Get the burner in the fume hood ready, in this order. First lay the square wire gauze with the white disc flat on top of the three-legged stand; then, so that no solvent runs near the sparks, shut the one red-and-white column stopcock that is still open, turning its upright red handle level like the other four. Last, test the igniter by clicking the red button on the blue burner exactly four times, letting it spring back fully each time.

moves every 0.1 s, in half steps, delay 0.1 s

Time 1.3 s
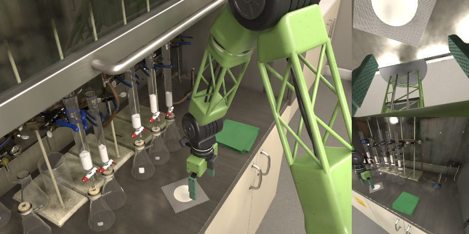C537 R508720446500600500554500584104e535553403

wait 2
R497500499 B500500499
R495500498 B500500498
R494500496500498500500 B500501496
R493500494 B500501495
R492500495500498500500 B500501494
R489500493500496500500 B500501493
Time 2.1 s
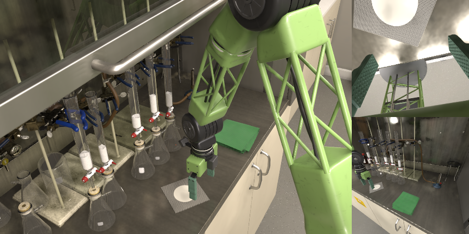C537 R508720446500600500555500584104e535553403

R486500492 B500501492
R486500490500496500500 B500501491
R484500491500496500500 B500502490
R483500489500496500500 B500502489
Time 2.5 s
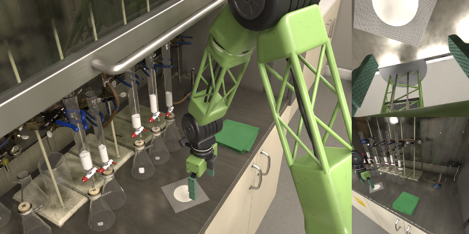C537 R508720446500600500554500584104e535553403

R481500488500496500500 B500502488
R481500488500494500500 B500502487
R478500487500494500500 B500502486
R475500486500494500500 B500503485
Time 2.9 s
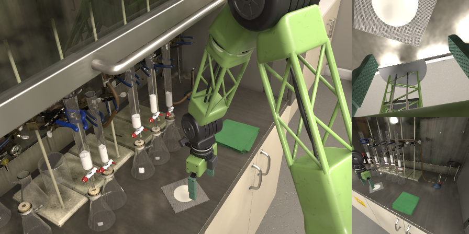C537 R507720446500600500554500584104e535553403

R475500486500494500500 B499503484
R475500484500492500500 B499503483
R474500482500492500500 B500503482
R470502483500492500500 B500503482
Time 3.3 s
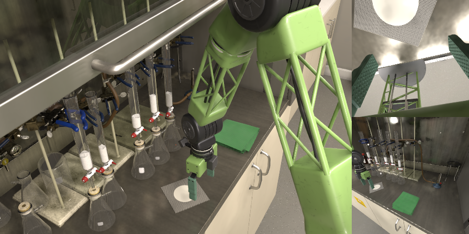C537 R508720446500600500554500584104e535553402

R470500481500492500500 B500503481
R467498480500492500500 B500503480
R467500480498492501500 B499503479
R467500480498492501500 B499504479
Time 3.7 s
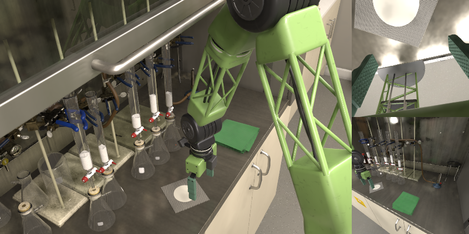C537 R507720446500600500554499584104e535553402

R467500480500492500500 B499504478
R462502478500490500500 B499504477
R466500477501490502500 B500504477
R463500480500492500500 B499504477
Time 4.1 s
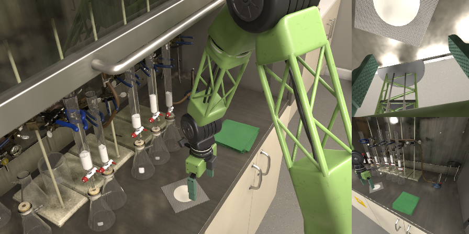C537 R507720445500600500554500584104e535554402

R462500478500492500500 B498504476
R462498478500490500500 B499504475
R460502479500490500500 B499504475
R459500477500490500500 B499504476
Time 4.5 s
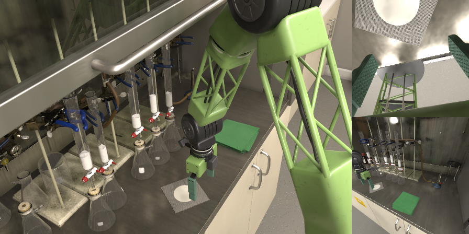C537 R507720445500600500554500584104e535554401

R461498476500490500500 B499504475
R458502479500490500500 B498504475
R460500479500490500500 B498504475
R457500477500490500500 B499504475
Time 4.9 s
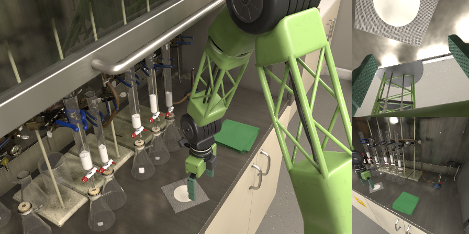C537 R507720445500600500554500584104e535554401

R457500477500490500500 B499504474
R459500477499490503500 B498504474
R459498477499490503500 B498504475
R460500479500490500500 B498504475
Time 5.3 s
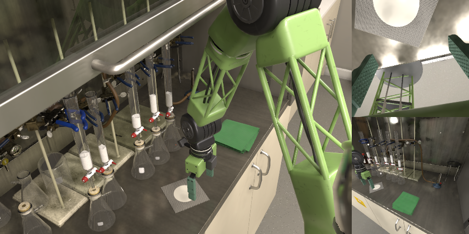C537 R507720446500600500554500584104e535554400

R458500479500490500500 B498504475
R459500477500490500500 B498504476
R460502479500490500500 B498503476
R460500479500490500500 B498503476
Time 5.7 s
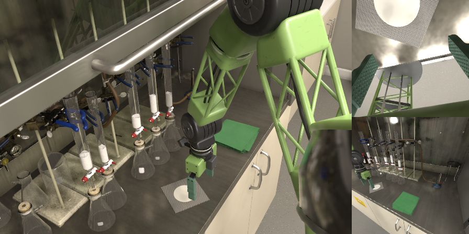C537 R507720446500600500554500584104e535554400

R461500481500490500500 B498503476
R460500479500490500500 B497504477
R463500480500492500500 B497504478
R463500482500492500500 B498503478
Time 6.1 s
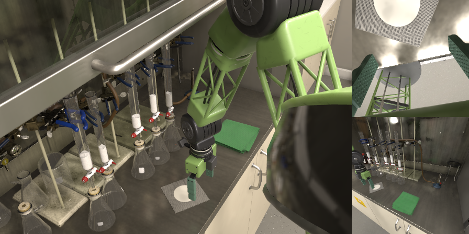C537 R507720445500600500554500584104e535555399

R464500484500490500500 B498502479
R466500483500492500500 B498502479
R465498481501492502500 B498503480
R467500485500492500500 B498503481
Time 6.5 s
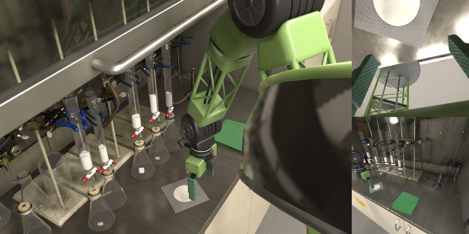C537 R507720445500600500554500584104e535555399

R468500484500492500500 B498503481
R469500486500494500500 B498502482
R472500487500494500500 B498502483
R474498486500494500500 B499502484
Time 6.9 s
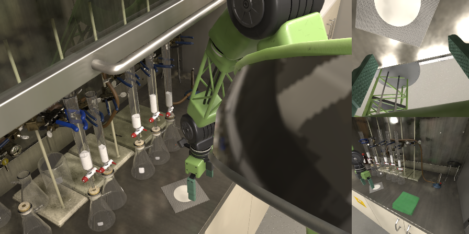C537 R507720445500600500554500584104e535555398

R472500487498494501500 B498502485
R474500488498494501500 B498501486
R479500489500494500500 B499502487
R479502491500494500500 B499502488
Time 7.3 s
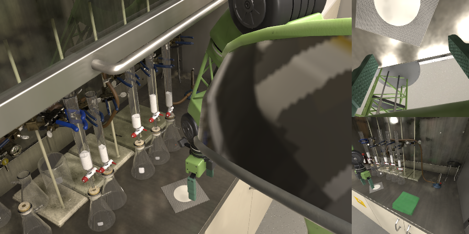C537 R507720445500600500554500584104e535555398

R481500490 B498501489
R483498489501496502500 B499501490
R483502494500496500500 B499501491
R485502495 B499501492
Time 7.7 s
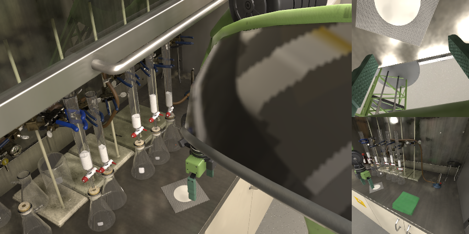C537 R507720445500600500554500584104e535555398

R489498493500498500500 B499501493
R490500495 B499500494
R494500496500498500500 B500500495
R493500498500498500500 B500501497
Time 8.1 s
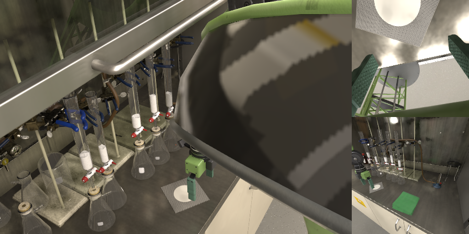C537 R507720445500600500555500584104e535555397

B500500498
R499500496
R500500500
hold
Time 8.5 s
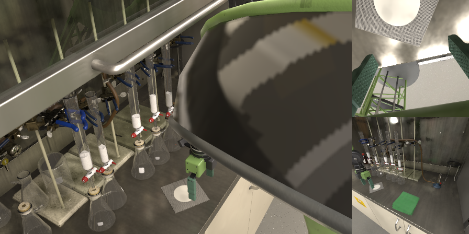C537 R507720445500600500554500584104e535555398

hold
hold
hold
hold
R496498501498506505500
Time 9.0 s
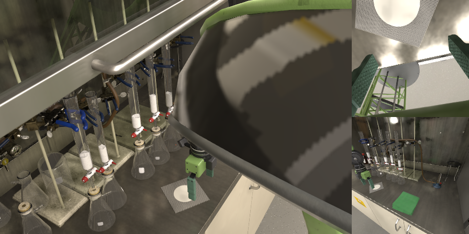C537 R507720445500600500554500584104e535555398

R492494501494510513491
R489490500492516518500
R485486501489522523500
R482484503488524526492
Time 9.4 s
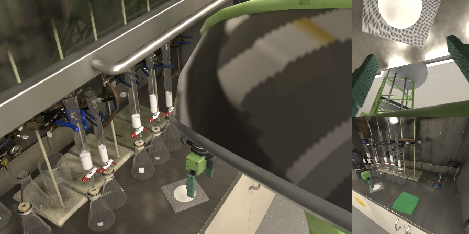C537 R505719446492600497560507580095e538555398

R482482504487526528500
R480482503486528531500
R479480506487530533493
R477476507485532535500
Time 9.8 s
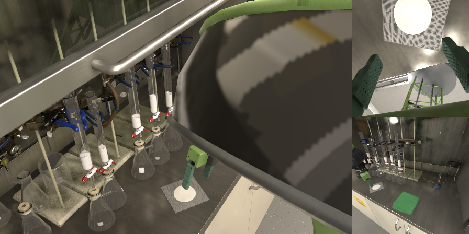C537 R502715446471595491571528565087e544554400

R477474507484534538492
R476472511482536539500
R475470514481538541492
R476468511481538541500
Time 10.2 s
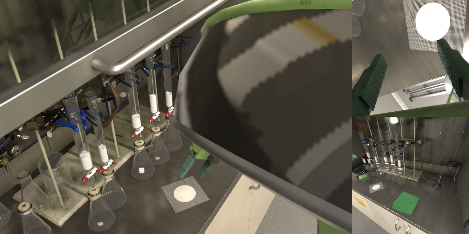C537 R497710448445583491573553542072e550555404

R477468513481538541492
R477468513481538541500
R480470516483536540494
R483472513485532535500
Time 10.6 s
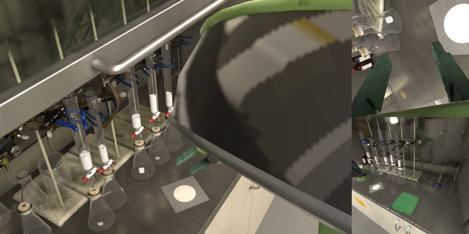C537 R492703451421562501561578513058e554557409

R489478511487526528500
R494484507492518520500
R496492506496510512500
R496496501
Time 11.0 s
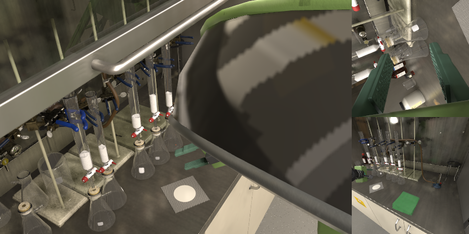C537 R489698453411544512544590495052e555559413

R498500501499500503497
hold
R500500500500500500500
hold
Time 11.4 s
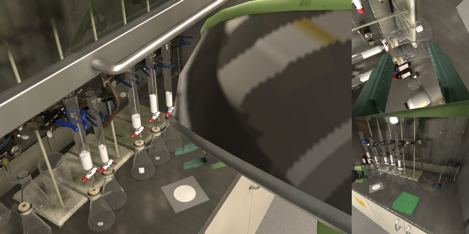C537 R489698454410542513542591494049e554560414

hold
hold
R500504500
R500512500e500512500
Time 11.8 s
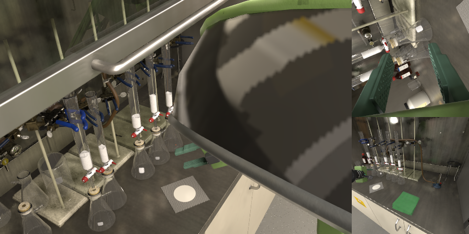C537 R489698453410542513542591494049e554560413

R500528500e501528497
R500542500e500542500
R500552500e498550507
R500552500e497550510
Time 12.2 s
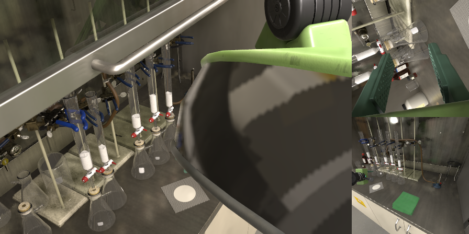C537 R489703453410542513542591494049e554565414

R500544500e499544503
R500540500e499540498
R500542500e500542500
R500542500e500542500
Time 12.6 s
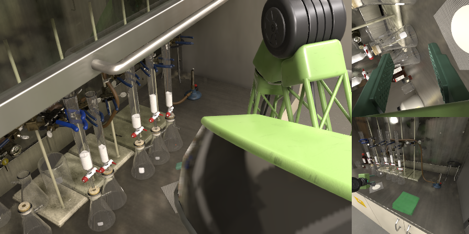C537 R489713453410542513542591494049e554575415

R500538500e500538496
R500528500e503532486
hold
hold
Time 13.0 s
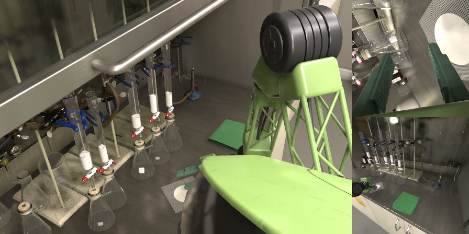C537 R489722453410542513542591494049e554584414

hold
hold
hold
R500504500
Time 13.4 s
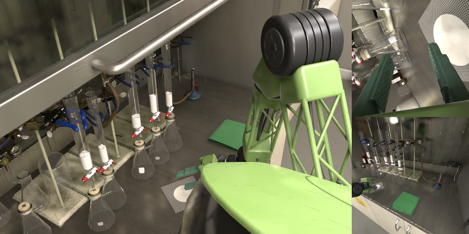C537 R489722453410542513542591494049e554584414

R498510501
R496516501
R494522502
R497524503500502500500
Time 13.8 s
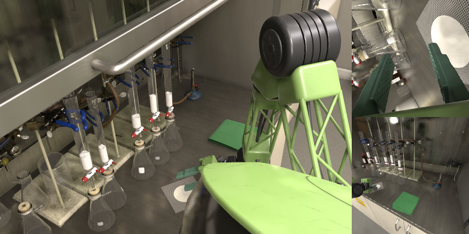C537 R488724453410542513542591494049e554585415

R497524503
R498516501
R498510501
hold
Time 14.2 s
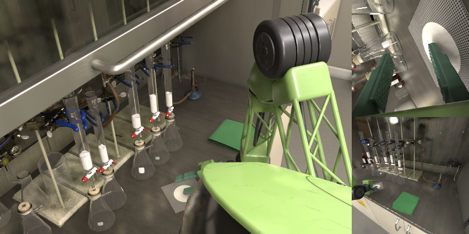C537 R488728454410542514542591493049e552589420

hold
hold
R504504500
R513504501500498500500
R528504500500496500500
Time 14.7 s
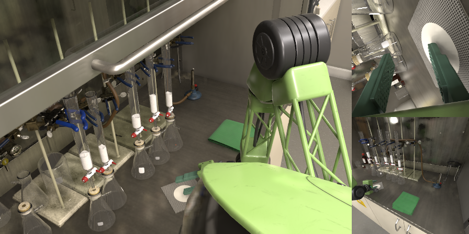C537 R488728454410542514542591494048e552589420

R540504500499494498500
R549502499499494498500
R553502499499492498500
R553504499499492498500
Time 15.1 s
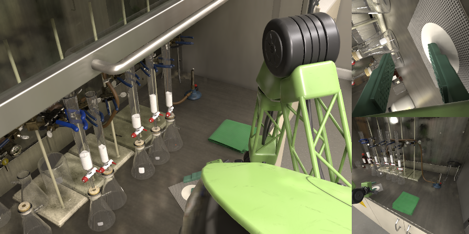C537 R495728454410542511542591495048e558589422

R551504500500492500500
R545504500500494500500
R539504501499496498500
R525502499499496498500
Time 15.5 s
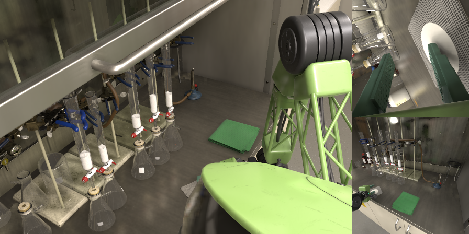C537 R506728454409541506541591497048e567589424

R517504500
hold
hold
hold
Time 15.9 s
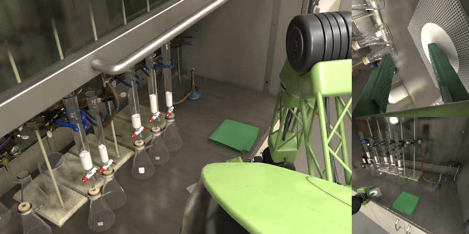C537 R510728454409542505542591498048e570590424

R502494499
R506486498500500500500
R526484495500500506500
R550488492500500513500
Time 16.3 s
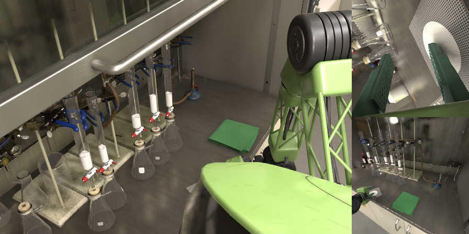C537 R510727453409542505542591498049e570588423

R571494490500500517500
R581496487501500521500
R585500487502500523500
R581500489500498523496
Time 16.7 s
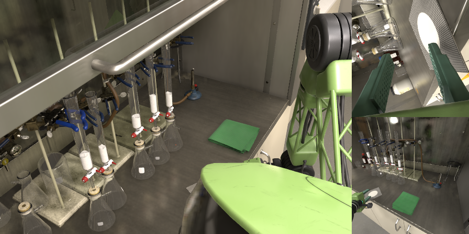C537 R524725451405531505531595498049e584592428

R567510490501498525500
R550522490502500527488
R521536494502500527500
R497542499501498525492
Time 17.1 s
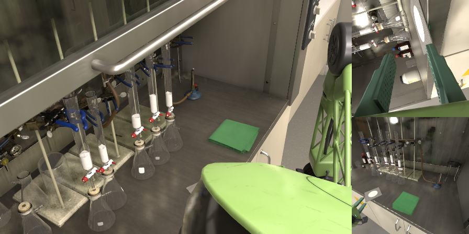C537 R539727449401513505513599500038e600604440

R473534502501498519500
R462520501500500513496
R458508501
R461506504
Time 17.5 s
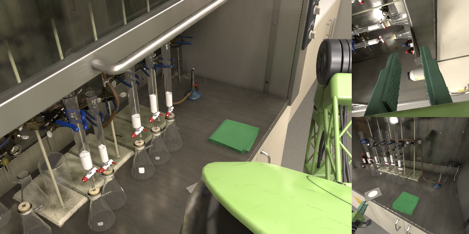C537 R536734449400499505499600500028e599620455

R470502500
R481502501
hold
hold
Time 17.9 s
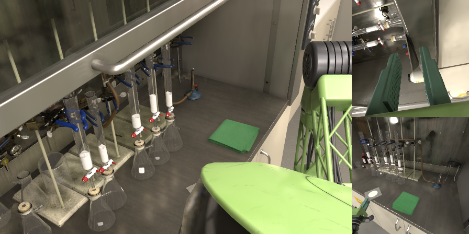C537 R528735449400497505497600500026e592621457

R500500500
hold
R500500500500500500474
hold
hold
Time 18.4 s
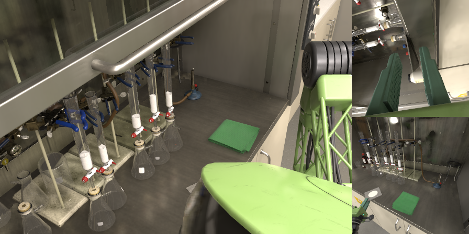C537 R528735449400497505498600500022e592621457

hold
hold
hold
R500496500
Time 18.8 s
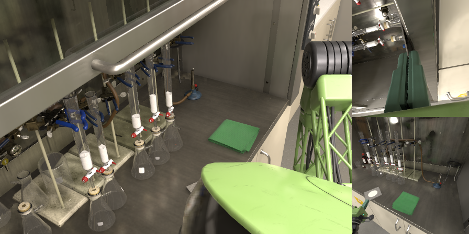C537 R528735449400498505498600500000e592621457

R500478500
R500460506
R503448531500506500500
R508448561499510498500
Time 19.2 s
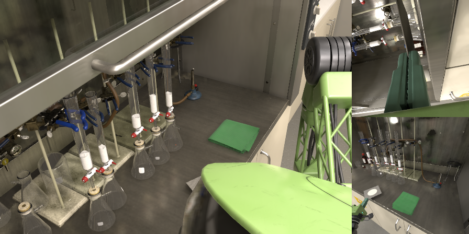C537 R528729451400498505498600500000e592616453

R514452584499516498500
R517460603499520498500
R519466613499520498500
R519466613499522498500
